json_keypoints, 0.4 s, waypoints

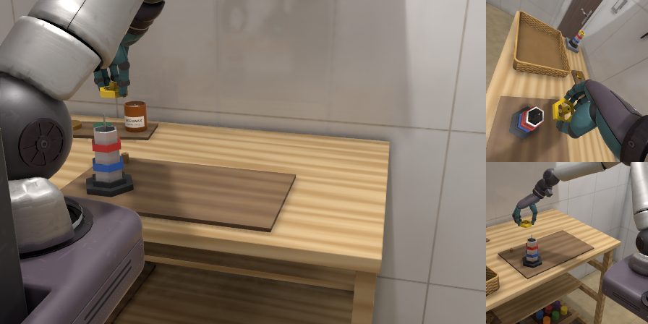R 609 145 204, 1 1 -100, 52 85 1, 46, tips 15 18 124, 21 78 126, 4 78 126, -12 70 121, -28 73 109. Camera -423 -339 469, 91 20 -35, 21 -98 1
{"arm": {"points": [608.3, 144.0, 323.5, 591.8, 117.4, 203.1, 626.1, 173.4, 204.0], "thumb": [14.6, 17.6, 124.1], "index": [21.0, 78.0, 125.7], "middle": [3.7, 78.4, 125.9], "ring": [-12.5, 70.0, 121.3], "little": [-27.9, 72.6, 109.4]}}

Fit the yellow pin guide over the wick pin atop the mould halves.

{"arm": {"points": [561.4, 145.3, 302.5, 550.4, 126.5, 181.8, 577.5, 169.8, 183.4], "thumb": [18.2, 55.1, 111.3], "index": [20.3, 53.5, 120.3], "middle": [4.8, 62.5, 121.8], "ring": [-12.5, 69.9, 121.4], "little": [-27.9, 72.5, 109.4]}}
